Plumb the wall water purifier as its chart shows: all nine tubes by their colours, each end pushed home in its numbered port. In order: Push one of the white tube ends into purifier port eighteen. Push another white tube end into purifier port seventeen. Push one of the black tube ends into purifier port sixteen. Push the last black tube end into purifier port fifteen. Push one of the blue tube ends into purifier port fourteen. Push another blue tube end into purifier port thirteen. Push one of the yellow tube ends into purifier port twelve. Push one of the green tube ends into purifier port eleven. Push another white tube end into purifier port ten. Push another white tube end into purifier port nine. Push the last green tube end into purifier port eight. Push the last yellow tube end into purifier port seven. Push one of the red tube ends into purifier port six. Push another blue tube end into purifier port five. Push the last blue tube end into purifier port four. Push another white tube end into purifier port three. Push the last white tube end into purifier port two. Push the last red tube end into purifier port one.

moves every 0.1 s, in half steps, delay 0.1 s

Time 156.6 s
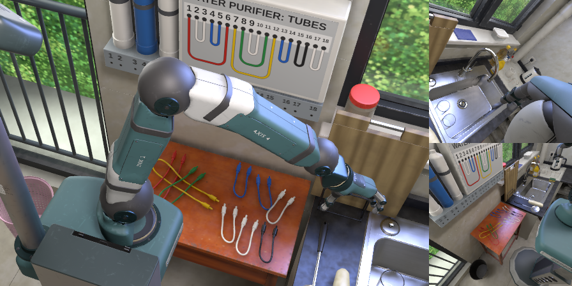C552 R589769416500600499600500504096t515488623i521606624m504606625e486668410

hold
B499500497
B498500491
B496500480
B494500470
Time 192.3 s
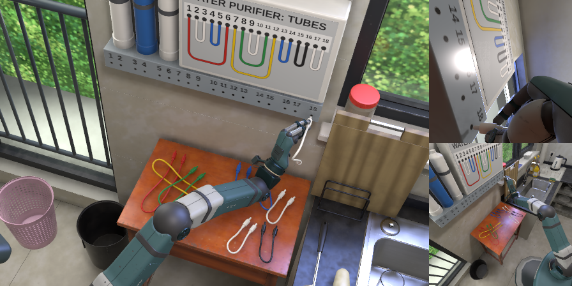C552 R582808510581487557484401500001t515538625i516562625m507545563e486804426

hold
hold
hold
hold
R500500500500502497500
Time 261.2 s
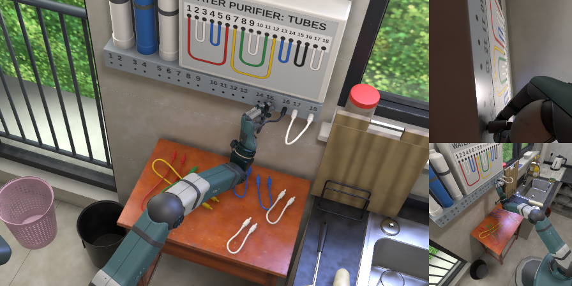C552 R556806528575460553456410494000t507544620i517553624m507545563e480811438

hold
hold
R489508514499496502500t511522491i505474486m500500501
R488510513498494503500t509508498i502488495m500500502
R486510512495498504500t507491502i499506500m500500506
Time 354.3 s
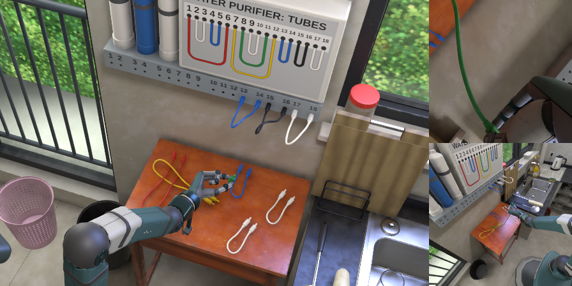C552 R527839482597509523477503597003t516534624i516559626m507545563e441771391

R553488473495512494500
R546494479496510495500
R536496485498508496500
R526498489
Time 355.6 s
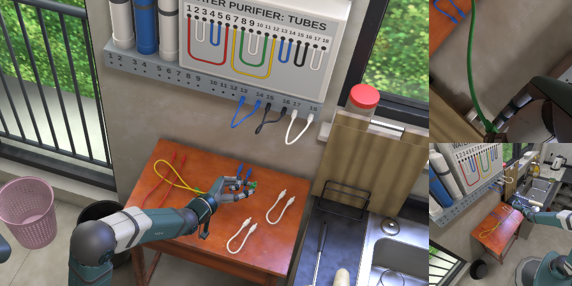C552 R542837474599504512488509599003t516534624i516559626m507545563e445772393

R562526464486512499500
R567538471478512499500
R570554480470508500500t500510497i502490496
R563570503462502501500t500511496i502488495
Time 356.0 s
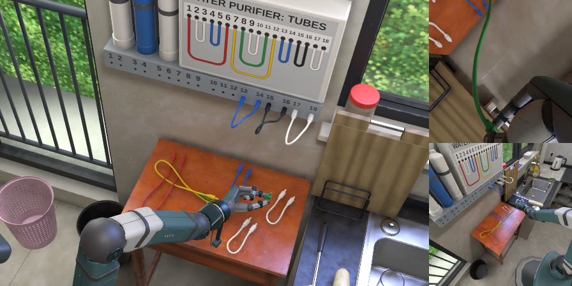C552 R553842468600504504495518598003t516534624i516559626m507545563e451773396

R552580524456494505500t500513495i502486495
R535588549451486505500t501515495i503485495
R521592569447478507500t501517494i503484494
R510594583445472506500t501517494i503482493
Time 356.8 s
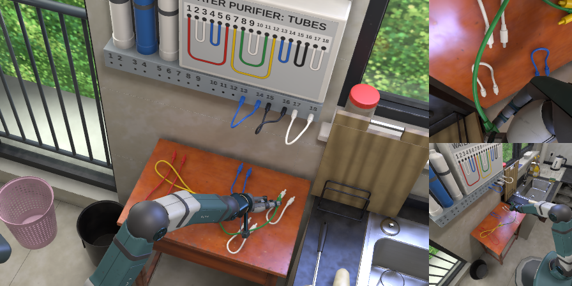C552 R566878490596518522472575560002t516535624i516558625m507545563e473789418

R492566590455462506500
R490556583459462504500
R488548579465464503500
R490540573470466503500
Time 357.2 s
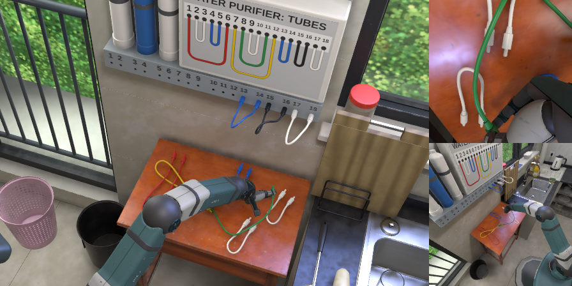C552 R565892508586533538457587524002t516535624i516558625m507545563e480802430

R489534567474468501500t501515495i502485495
R491528561477468500500t501509497i502491497
R491524556480470500500t500507498i501493498
R493520550483476500500
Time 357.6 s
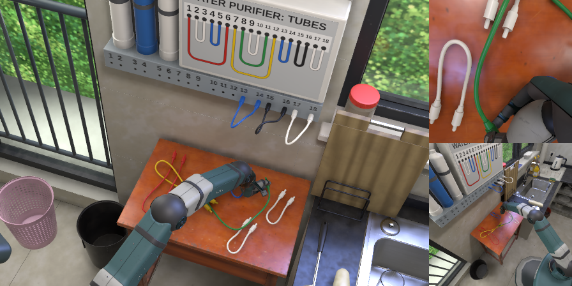C552 R563900523575543550453588495002t516535624i516559626m507545563e483816440

R494516541487480500500
R496512532490484500500
R496510525493486500500
R499506514
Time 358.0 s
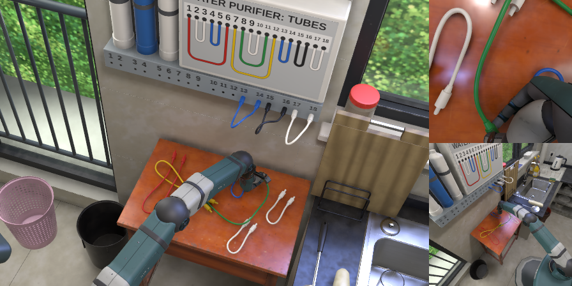C552 R562904532567549556454586479003t516534624i516559626m507545563e484828445

hold
R500498500500500500500
hold
R500500500
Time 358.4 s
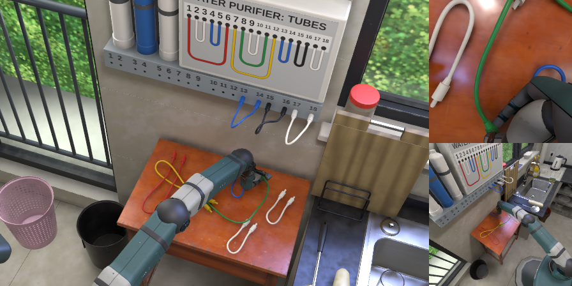C552 R561905534565550557455586476003t516534624i516559626m507545563e485831446

hold
hold
hold
hold
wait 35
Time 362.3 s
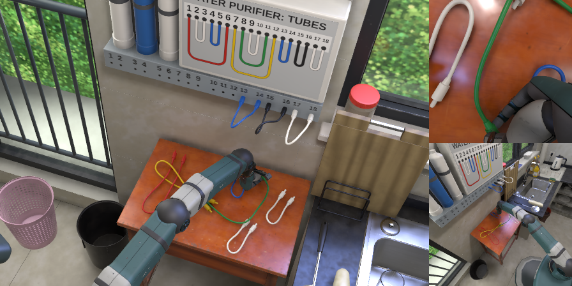C552 R561905534565550557455586476003t516534624i516559626m507545563e485831446

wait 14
R505488484505504496500
R510474467512508494500
R514458448519518492500t500509497i502491497
R514452438525528494500t500511497i502489496
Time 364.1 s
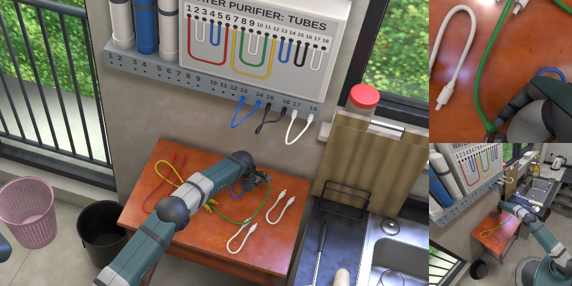C552 R562902531568546557456588480003t516534624i516559626m507545563e484825444

R518440426532536494500t500512496i502487495
R524428415539542495500t501514495i502486495
R528420411542542494500t501516494i503485494
R532416411544542495500t501518494i503483494
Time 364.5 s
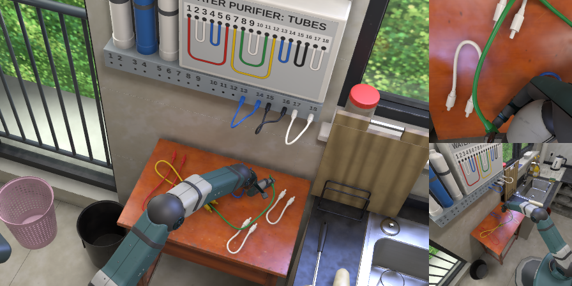C552 R566890516582531548460591511002t516534624i516558625m507545563e481806433

R535414414544540495500
R537410415544538495500
R540408417542534494500i503482493
R540406420543532493500
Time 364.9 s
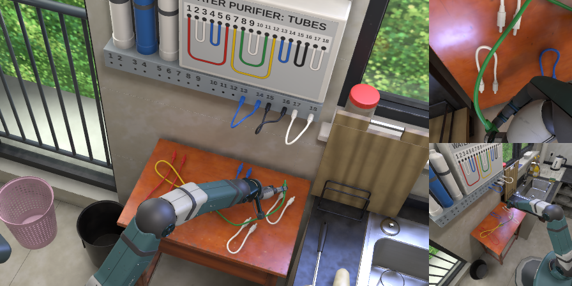C552 R574869495595513527474581552001t516535624i516559626m507545563e474789417

R541410423543530493500
R540412427540528493500
R537422435535524494500
R529434445529518495500t501513495i501484494
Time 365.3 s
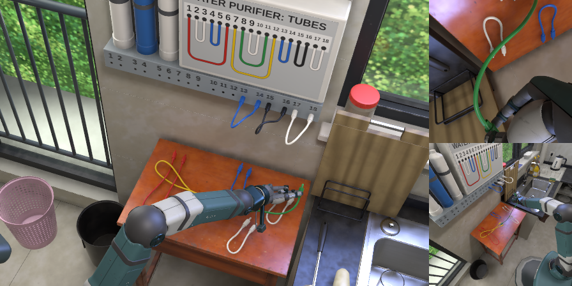C552 R581852481599503512489565575001t515536624i517559626m507545563e471784410

R523448457524514495500t502515494i502483493
R518462466518510496500t502510497i501488496
R512478481511506496500t501506498i501492497
R506492492
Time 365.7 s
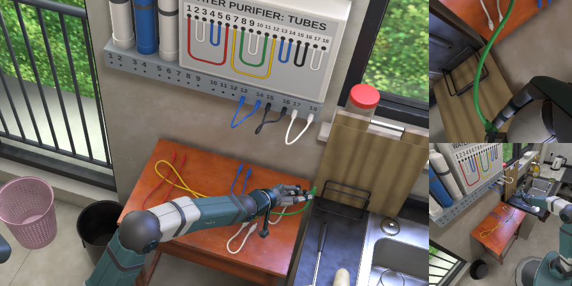C552 R585841472600499501500551586002t515535624i516558626m507545563e468781405

Rt501507498
Ri501492498
hold
hold
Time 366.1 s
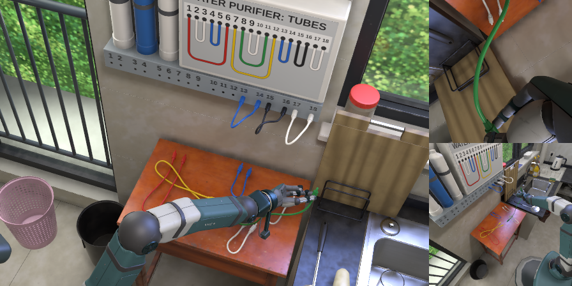C552 R586840471600498500501549587003t516534624i516559625m507545563e468781405

hold
hold
hold
hold
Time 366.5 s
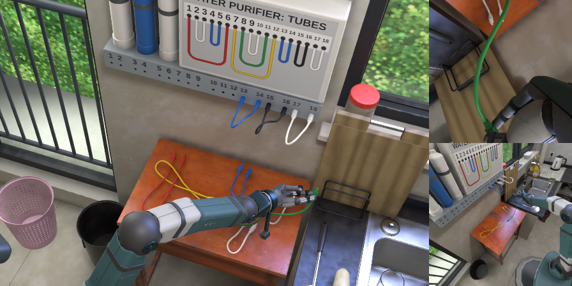C552 R586840470600498500501549587002t516534624i516559626m507545563e468781405

R496518509492496501500
R490538517480492503500
R484558528472488507500
R482570534468486509500
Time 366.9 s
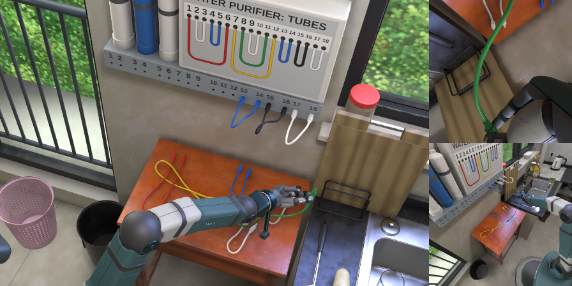C552 R585843472600499503498554584002t516534624i516559626m507545563e469782406

R476586545462480511500
R472598554458476513500
R468602561455472513500
R466602567455470513500t501509497i502490496
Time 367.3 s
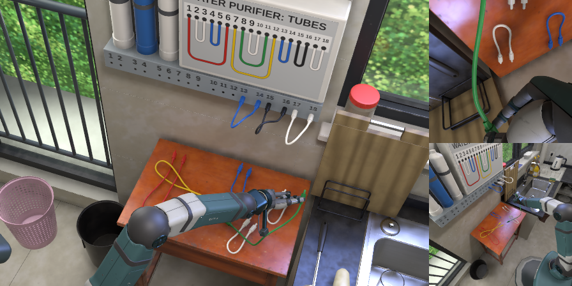C552 R581861481599508515484573566003t516534624i516559626m507545563e473786412

R463598572455466513500t501511497i502488496
R461592578455464513500t501513496i502487495
R460582583458464513500t501515495i502486495
R462574584462464514500t501517494i503484494
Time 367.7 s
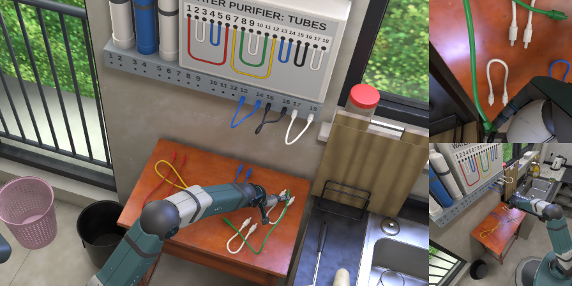C552 R573884499590528534462588529002t516535624i516558625m507545563e480799426

R464564581466466512500i503483493
R465556579470468510500t501517494i503482493
R469546574477472507500
R472538569481476508500t501512496i502488496
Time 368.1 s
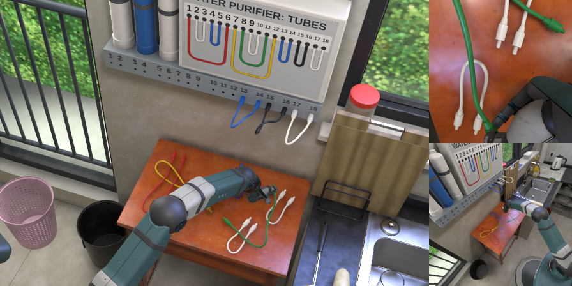C552 R566897515577544545451587498001t516535624i516558625m507545563e484814437

R477530563485480506500t500507498i501493498
R480524560488482506500
R483518550489486504500
R487514540492488504500
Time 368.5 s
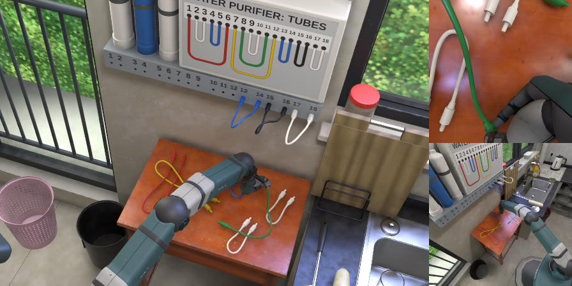C552 R562903527569552550449584483002t516535624i516559626m507545563e484825444

R491512531495492504500
R493508522496494502500
R495504514
hold
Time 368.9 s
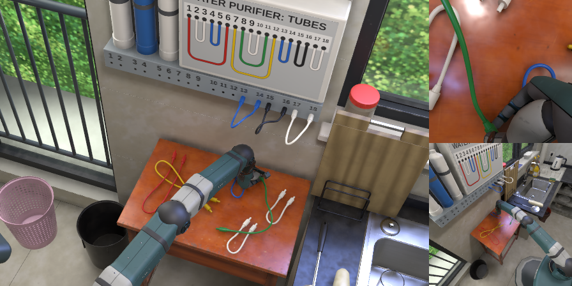C552 R559906534565557551448582475002t516535624i516559626m507545563e485837448

hold
hold
Rt500504499i501496499
Rt501500500i500499500
Rt500498500i500502500
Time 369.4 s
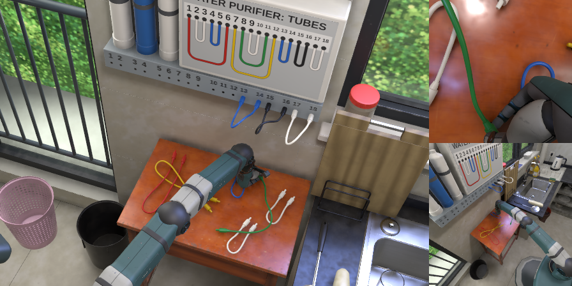C552 R559906534564557551448582475003t516534624i516559626m507545563e485838449

Rt500496500i499504500
Rt499493500i499509500m500499504
Rt499494500
Rm500499508
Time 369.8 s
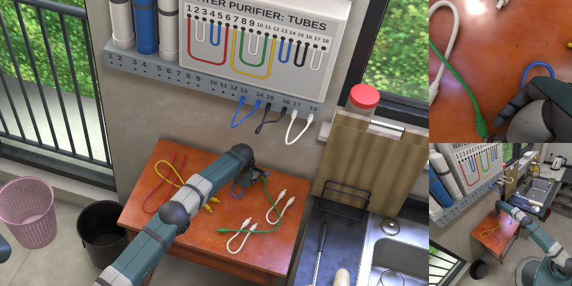C552 R559906534564557551448582475008t516531624i515563626m507545563e485838449

Rm500500505
hold
Rm500500502
R495496496500498500500t500499500m500500502
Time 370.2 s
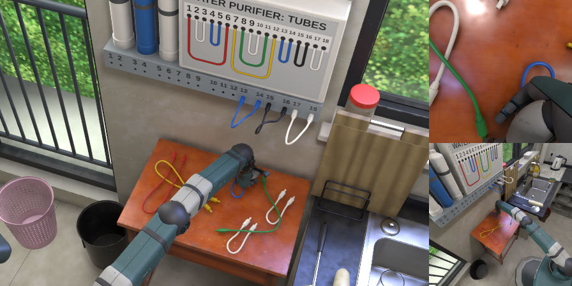C552 R559906534564557551448582475014t515527624i515568626m507544570e485838449

R488488489498494499500
R476476479500498500500t500498500i500501499m499500502
R462468471503510502500m499500502
R453464467507526508500i500501500
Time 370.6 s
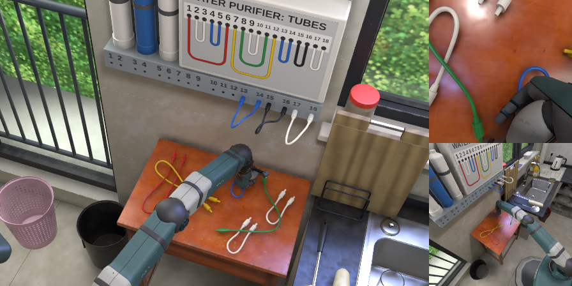C552 R557904532564557552449582474015t515526624i515568626m507544572e483830447

R453466467510540513500m500500501
R456468469514550515500t500502500i500499500
R456470472515558516500t501507499i501494499m500500499
R458470473515558516500t500501500i500497500m500500501
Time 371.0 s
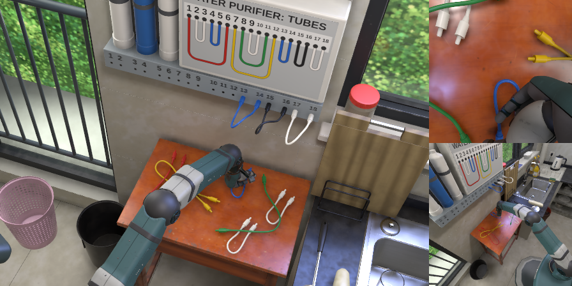C552 R547897525572558540439579494016t515525624i515569625m506543574e477813442

R461472475515554516500i499500500m500500501
R467476477512546514500
R472480481510538513500i500501500
R480486487507530510500
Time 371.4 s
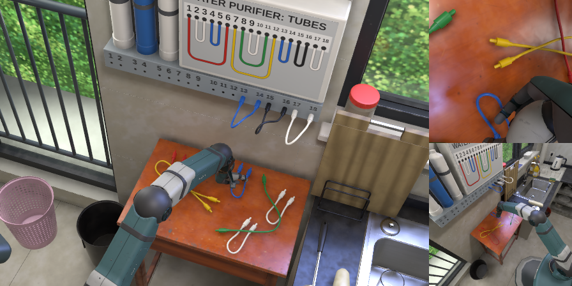C552 R540891519576563518435571527013t515527624i515567625m506543574e472804438

R484490491505522506500
R491494496504512505500
hold
hold
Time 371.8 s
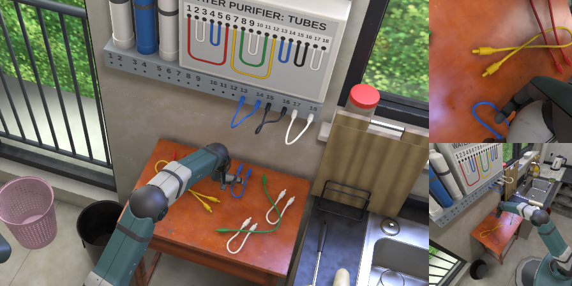C552 R536889517575566509437566541014t515526624i515567625m506543574e470800436

R500500500500500500500
hold
R498500499
R494498498
R490496497504506501500t500502500i500497500m500500499
R486492499509518504500t501506499i501494499m500500497
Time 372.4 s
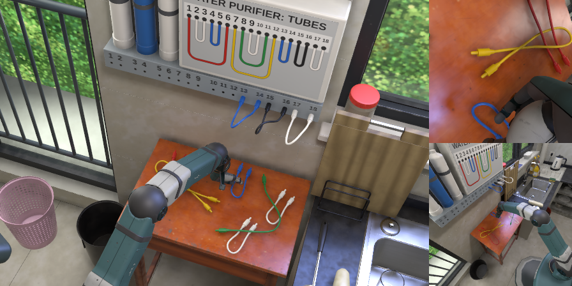C552 R535889517574566508437565542014t515526624i515567625m506543574e470800436

R483490500513534510500t500502500i500498500m500500499
R478488499516544515500t500499500i500502500m500500501
R476488499520552517500
R474488498523556520500
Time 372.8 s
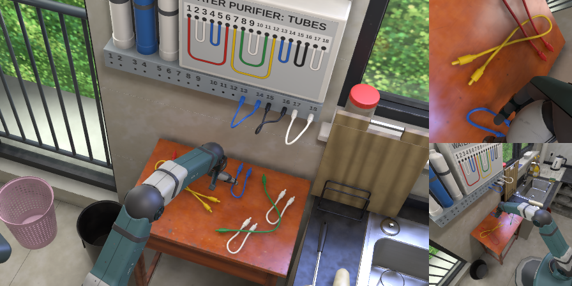C552 R531887516570571497446556563011t516529624i516565625m506543574e468797434

R474492498524560521500i499500500
R472496497526560522500
R472504497525558524500
R474510495525558524500
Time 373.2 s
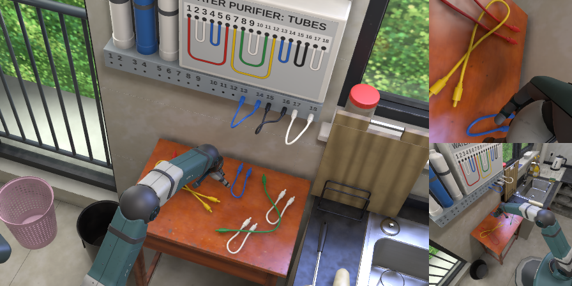C552 R525886515552584484475533591012t515528624i515566625m506543574e465793431

R475516493526558525500
R475520493526558525500
R475526493526554525500
R476528495525550524500
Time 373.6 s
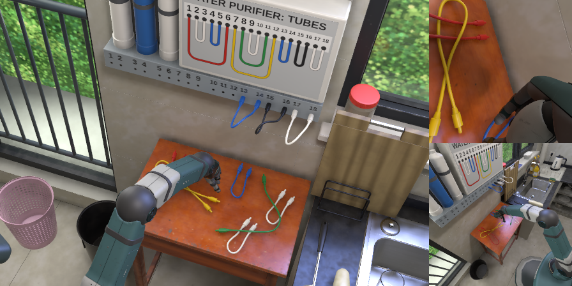C552 R520890513532593483506516599012t515528624i515566625m506543574e464791430

R479522494521544521500
R484518495518536519500
R488514496515526514500
R491512496510518510500
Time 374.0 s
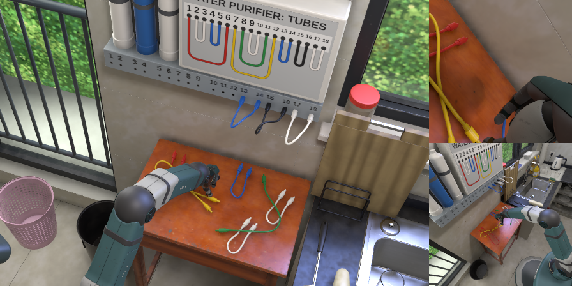C552 R515895513514599491533504594012t515528624i515566625m506543574e463790429

R494506498505512506500
R497504498
hold
hold
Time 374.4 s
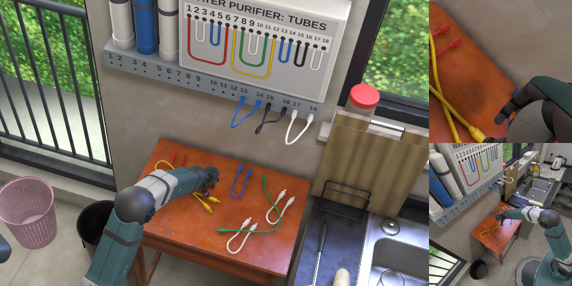C552 R514896512510599493540502592012t515528624i515566625m506543574e463790428

hold
R503510502
R506520505
R508534509
R510542510502502501500
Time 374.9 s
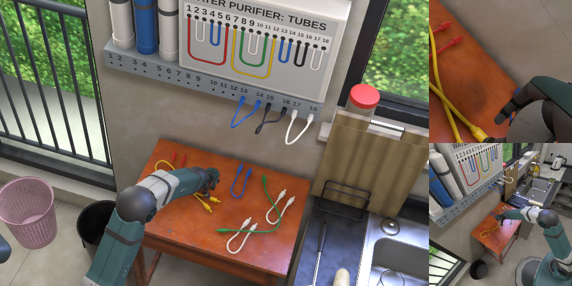C552 R515899513510599493540502592012t515528624i515566625m506543574e464791429

R510546507
R508542503502502501500
R504532501
R503524500
